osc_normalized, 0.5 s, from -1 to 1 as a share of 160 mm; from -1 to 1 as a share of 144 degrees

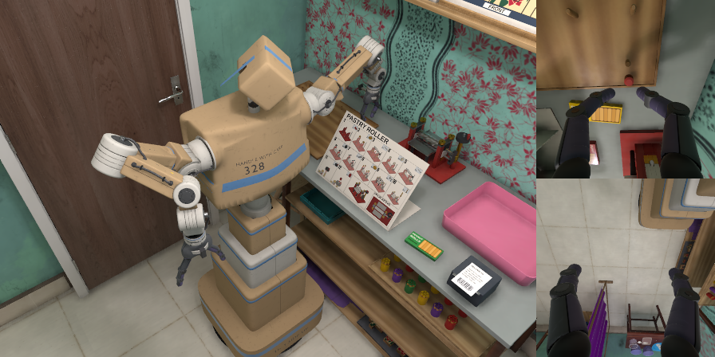R 274 -383 229, 0 0 -100, 0 100 0, 126, tips 0 -74 146, 0 74 147. L -94 724 79, 0 0 -100, 0 100 0, 31, tips 0 24 146, 0 -23 147. Base. Camera 1023 -672 1345, -58 42 -69, 60 80 -2

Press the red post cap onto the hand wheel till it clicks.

[0.000, 0.000, 0.000, 0.000, 0.000, 0.000, -1.00, 0.000, 0.000, 0.000, 0.000, 0.000, 0.000, 0.002, 0.000, -0.034, 0.000, 0.000, 0.000, 0.50, 0.000, 0.000, 0.000, 0.000, 0.000, 0.000, 0.000, 0.000, 0.000]
